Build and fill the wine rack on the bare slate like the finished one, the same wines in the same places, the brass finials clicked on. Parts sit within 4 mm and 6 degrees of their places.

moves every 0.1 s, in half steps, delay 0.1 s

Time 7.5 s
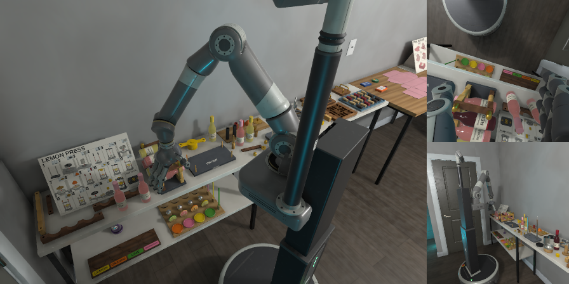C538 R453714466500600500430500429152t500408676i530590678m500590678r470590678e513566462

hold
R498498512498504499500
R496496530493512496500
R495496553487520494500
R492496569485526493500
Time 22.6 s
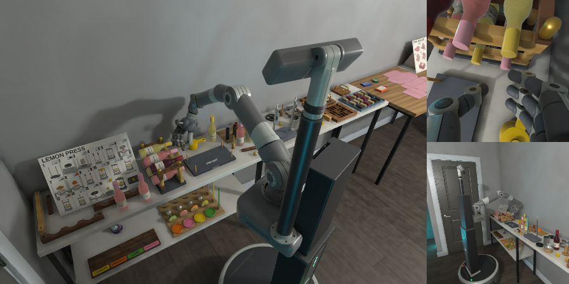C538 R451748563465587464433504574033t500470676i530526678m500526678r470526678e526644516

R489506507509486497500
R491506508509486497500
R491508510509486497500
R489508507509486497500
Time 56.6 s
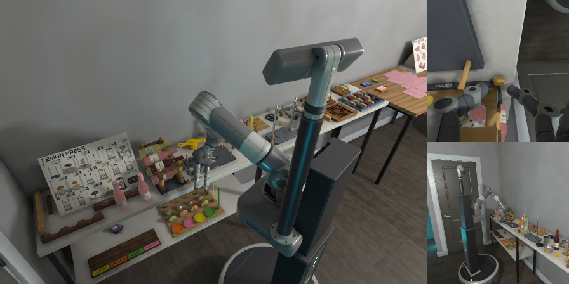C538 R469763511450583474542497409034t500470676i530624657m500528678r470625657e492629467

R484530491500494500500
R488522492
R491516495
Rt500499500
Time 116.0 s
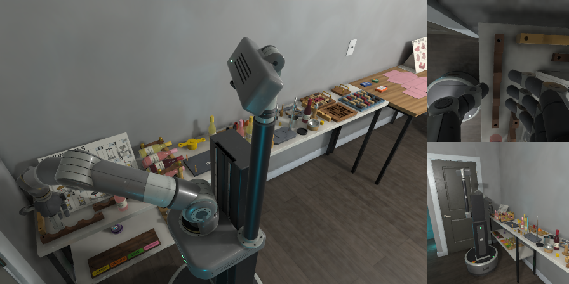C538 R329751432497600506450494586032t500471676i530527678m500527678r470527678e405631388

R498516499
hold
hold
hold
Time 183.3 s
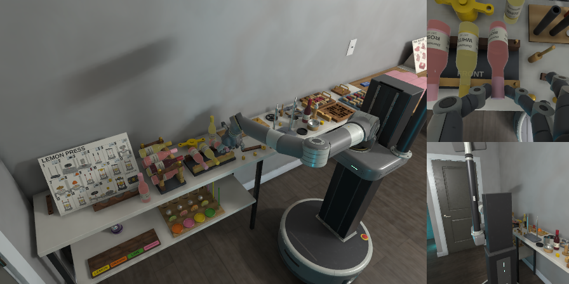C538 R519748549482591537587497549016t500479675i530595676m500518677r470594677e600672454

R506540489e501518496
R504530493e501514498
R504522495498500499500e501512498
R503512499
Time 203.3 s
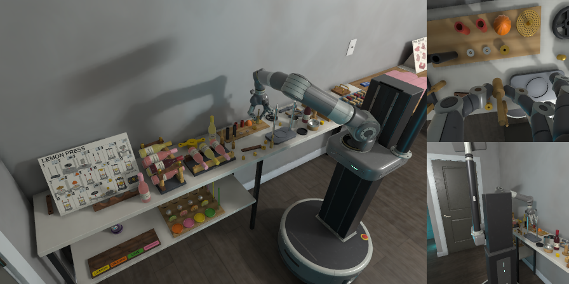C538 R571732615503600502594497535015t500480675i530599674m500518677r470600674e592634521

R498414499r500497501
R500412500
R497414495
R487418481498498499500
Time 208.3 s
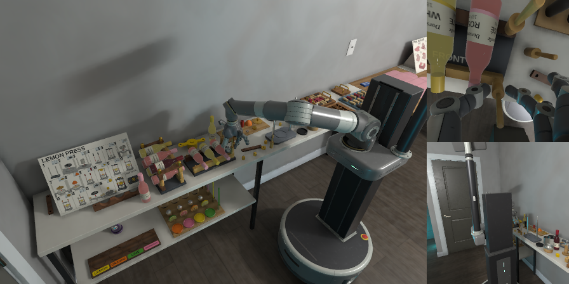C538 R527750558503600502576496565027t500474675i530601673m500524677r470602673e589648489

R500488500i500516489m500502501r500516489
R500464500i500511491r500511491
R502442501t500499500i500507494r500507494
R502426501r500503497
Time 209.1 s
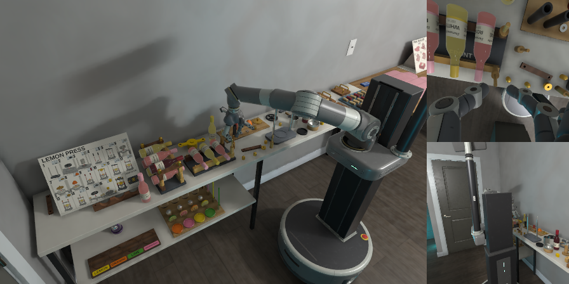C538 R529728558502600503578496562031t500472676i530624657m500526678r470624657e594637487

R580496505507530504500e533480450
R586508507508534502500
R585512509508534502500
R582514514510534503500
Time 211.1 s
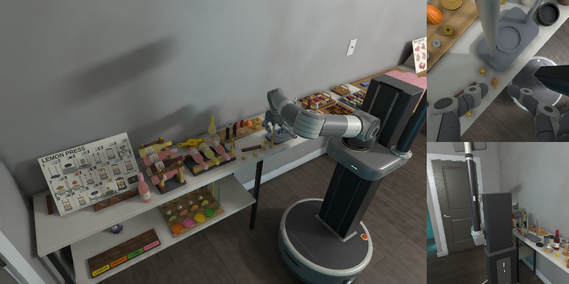C538 R592739584513596525594497465035t500470676i530624657m500528678r470625657e594650471

R498522499
R496544499
R496558499
R498562499
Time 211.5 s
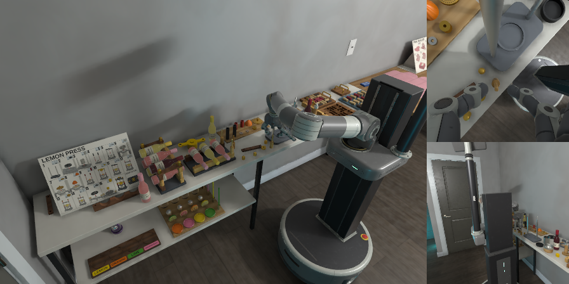C538 R591746584513596525594496466035t500470676i530624657m500528678r470625657e593653471

R502562501499500502500
R500558500
R500546500
R500530500
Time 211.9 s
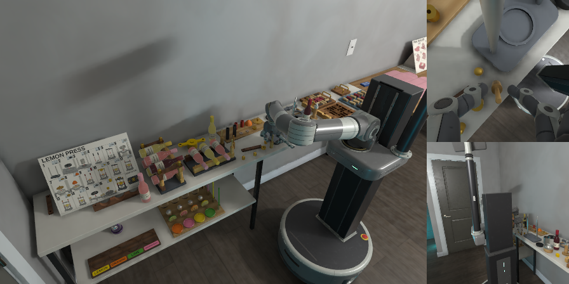C538 R591759584512596524594497466035t500470676i530624657m500528678r470625657e590661473

R503514499
hold
R500500500
Rt500504500m500495500
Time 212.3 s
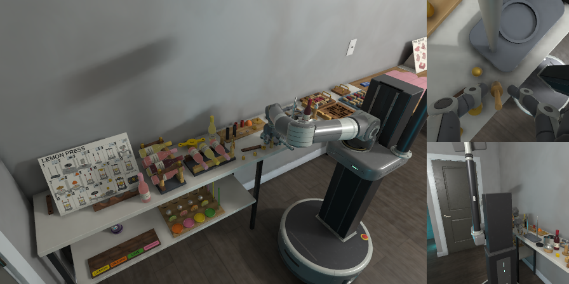C538 R591762584512596525594497466035t500470676i530624657m500528678r470625657e589664473

R500500500t500511500m500488500
Rt500508498i500498502m500487496r500497502
Rt500502500i500501500m500497500r500500501
Rt500504499m500495499
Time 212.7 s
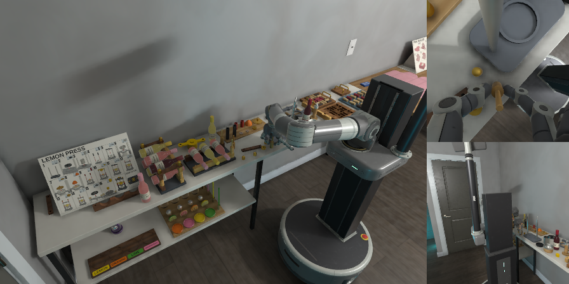C538 R591762584512596525594497466018t500477676i530624658m500519677r470623658e589664473

Rt500515495i500496504m500478492r500497503
Rt500526488i500493506m500462479r500493506
Rt500530485i500491507m500458474r500492506
R500496500t500527488i500492506m500461478r500492506
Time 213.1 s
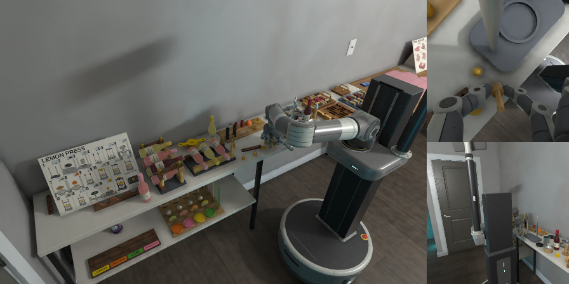C538 R591762584512596525594497466014t500479675i530616665m500517677r470618663e589664473

R497476497500498500500t500525488i500494504m500462479r500492506
R491456489500494500500t500524489i500498501m500463480r500492505
R472450464500484500500m500464481r500492505
R452452440500472500500t500524490i500503498r500492505
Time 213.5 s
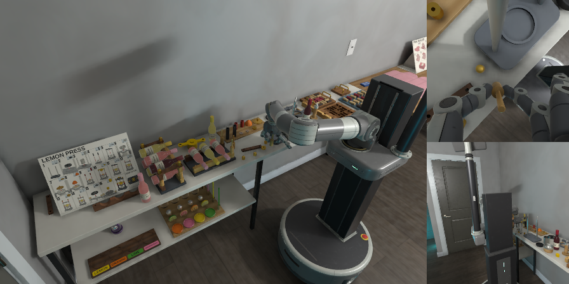C538 R588754580510596525596497471015t500479675i530604673m500517677r470608669e593658469

R443452429501466498500t500523490r500492505
R444452427501466498500m500465481r500492504
R443454429500466500500i500503498m500465482r500493503
R443454429500466500500r500495502
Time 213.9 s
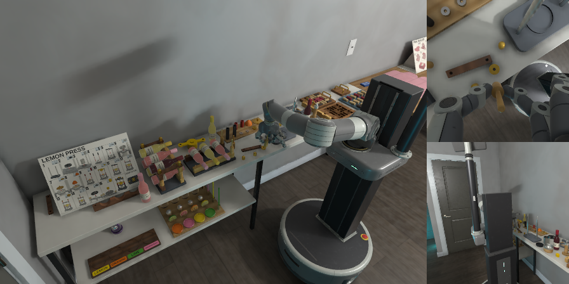C538 R576744564504596528600497497015t500479675i530605672m500517677r470598675e605649456

R443454429498466499500
R443454429498466499500e547472467
R441456430500466500500
R438460431500464500500
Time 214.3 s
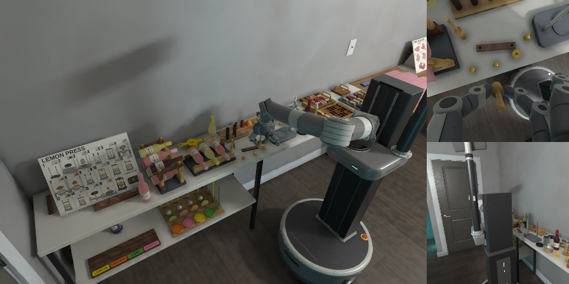C538 R564735550498596528598496520015t500479675i530605672m500517677r470596675e613644450

R434464438498464499500
R429472445497464501500
R425482452499466502500
R423488460500466500500
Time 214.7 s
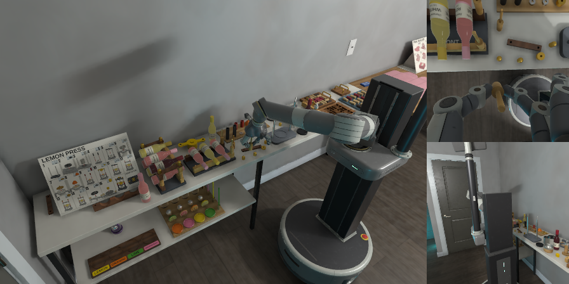C538 R549727537490596526589496546015t500479675i530605672m500517677r470596675e620639447

R418496469500464500500t500522491m500466483r500499501
R411502477499464502500
R406510484499464502500
R403518487499464502500
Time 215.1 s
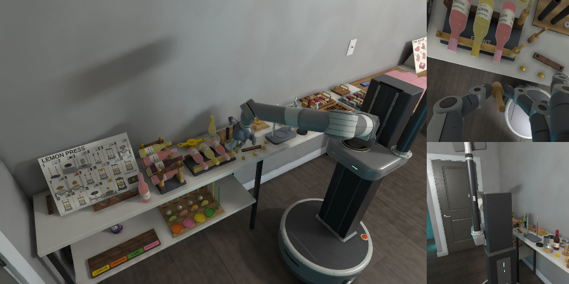C538 R527727530484596522570495571015t500479675i530605672m500517677r470595676e613638454

R401522493497464501500
R403522496497464501500e448524550
R403524496499464504500
R401524493499464504500t500521491m500467483
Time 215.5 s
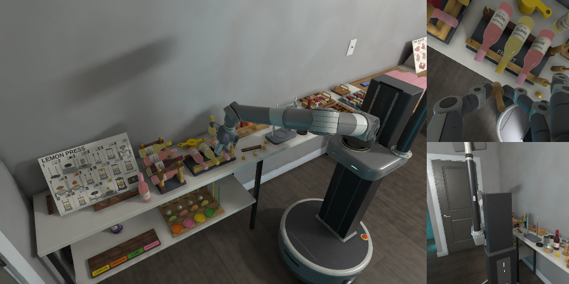C538 R508732529479596517551496586015t500479675i530605672m500517677r470595676e604641462

R401522495499464502500
R402524498499466502500
R415528497499470504500
R431528499499476504500
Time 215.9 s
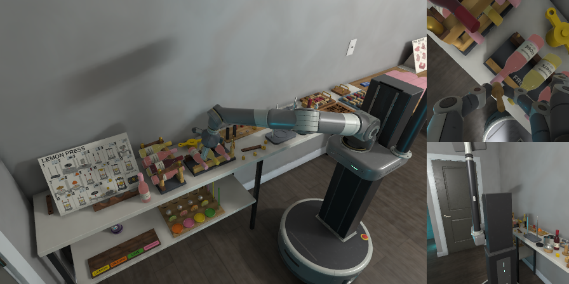C538 R486737527476596511527496596015t500479675i530605672m500517677r470595676e592650476

R460530500499486504500
R485532499499494502500
R498520499
hold
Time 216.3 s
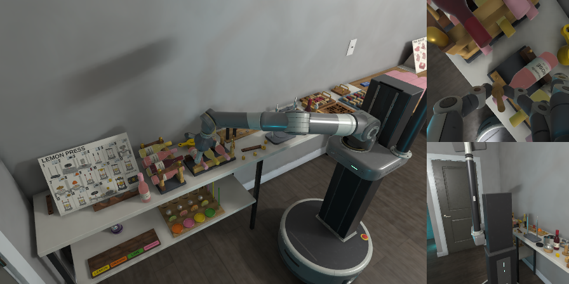C538 R479743527474596508517496598015t500479675i530605672m500517677r470595676e587657484

hold
R500500500499500502500
hold
hold
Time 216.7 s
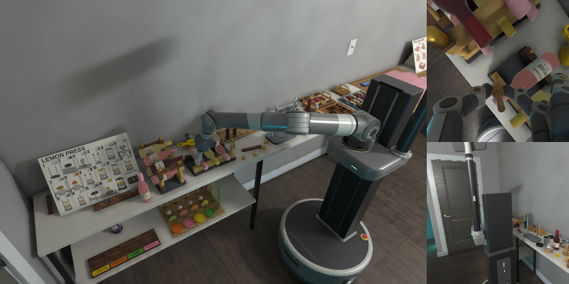C538 R479743527473596508517497598015t500479675i530605672m500517677r470595676e587657484

R492502504
R482506505
R482508505
R486508504
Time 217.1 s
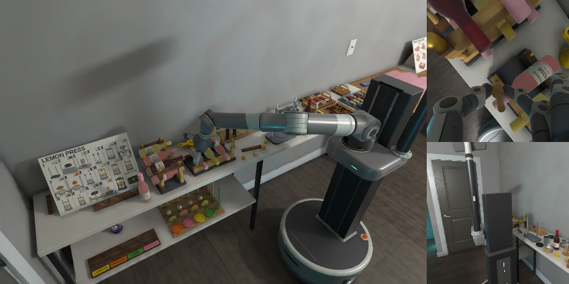C538 R476744527473596508517497598015t500479675i530605672m500517677r470595676e586659486

R493506502
R498508499
R500512500
R500512500
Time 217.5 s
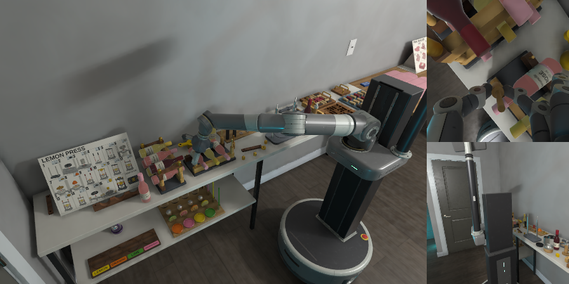C538 R475746528473596508517497598015t500479675i530605672m500517677r470595676e585662488

R500514500
R500514500
R500514500
R500510500
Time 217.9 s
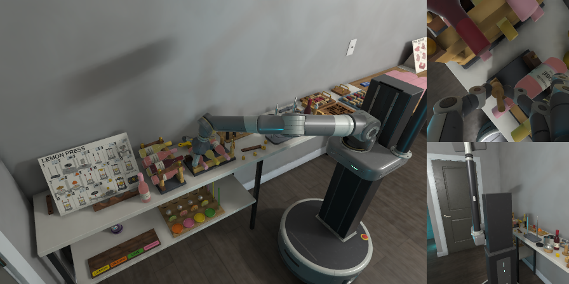C538 R475749528473596508517497598015t500479675i530605672m500517677r470595676e584663488

R500506500
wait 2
Rt500511496i500502499m500482493
Rt500499500i500501500m500499500
Rt500498500m500501500
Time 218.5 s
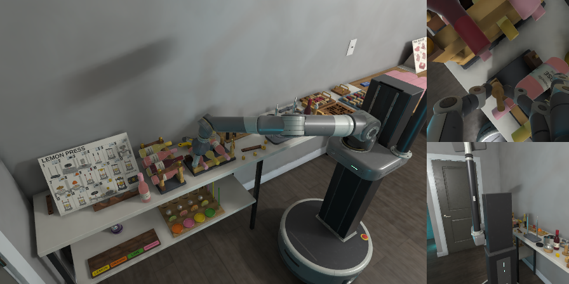C538 R475750528473596508517497598015t500479675i530605672m500517677r470595676e584663488

Rt500498500m500503500
Rt500497500m500503500
Rt500496500i500506496m500506500r500508496
Rt500495500i500512491r500517491
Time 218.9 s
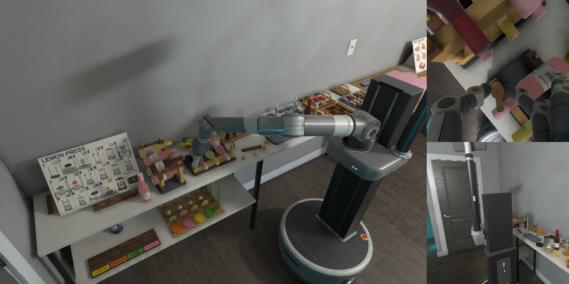C538 R475750528473596508517497598023t500475675i530605673m500521678r470595676e584664488

Rt500498500i500509493m500504500r500522486
Ri500513490r500518487
Ri500513490r500512490
R502486501i500510492r500508494
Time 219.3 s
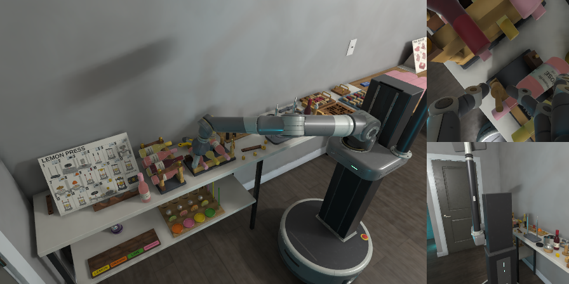C538 R475750528473596508517497598030t500472675i530614666m500525678r470618662e584664488

R500464500
R500440500i500505496r500502498e505478497
R502424501
R505418504
